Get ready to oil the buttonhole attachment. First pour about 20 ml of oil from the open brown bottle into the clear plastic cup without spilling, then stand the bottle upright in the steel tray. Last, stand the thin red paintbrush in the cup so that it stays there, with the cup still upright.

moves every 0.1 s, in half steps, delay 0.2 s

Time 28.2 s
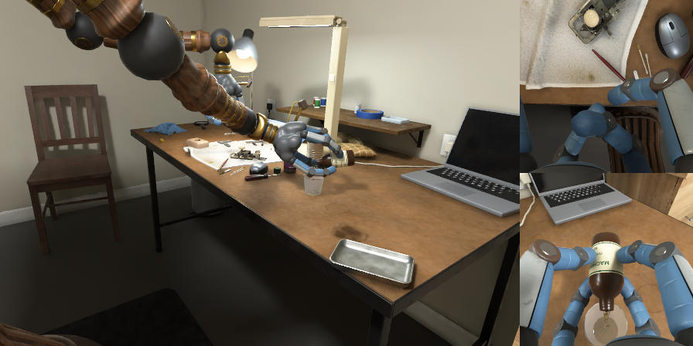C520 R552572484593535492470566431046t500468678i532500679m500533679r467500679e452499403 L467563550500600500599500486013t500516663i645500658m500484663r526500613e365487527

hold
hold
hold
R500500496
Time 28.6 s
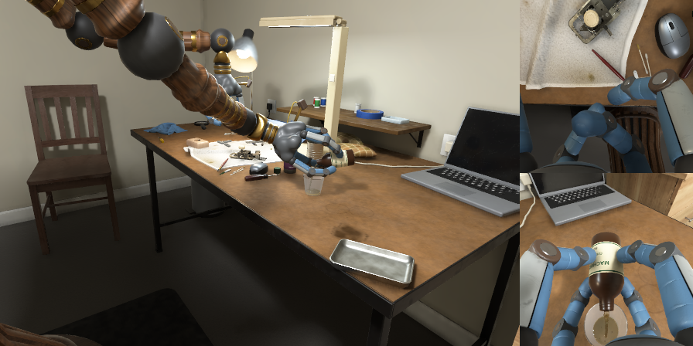C520 R553572484593535492469566431046t500468678i532500679m500533679r467500679e452499403 L467563550500600500599500486013t500516663i645500658m500484663r526500613e365487527

Ri481501491r518501493
hold
hold
hold
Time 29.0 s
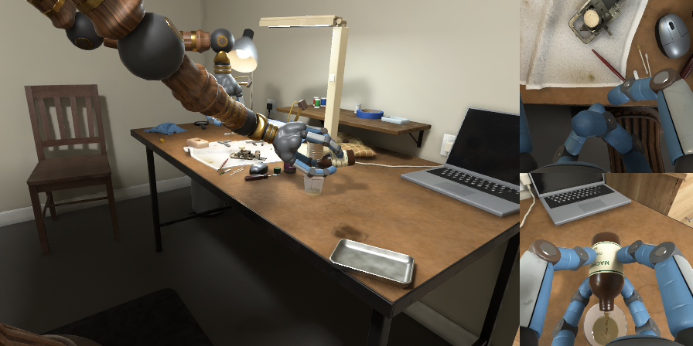C520 R553572483593535492469566431046t500468678i532501679m500533679r467500679e452499403 L467563550500600500599500486013t500516663i645500658m500484663r526500613e365487527

hold
hold
hold
hold
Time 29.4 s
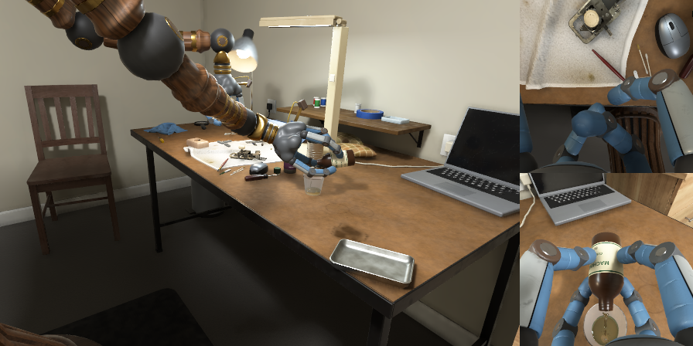C520 R553572483593535492469566431046t500468678i532501679m500533679r467500679e452499403 L467563550500600500599500486013t500516663i645500658m500484663r526500613e365487527

hold
hold
hold
Rr519502492
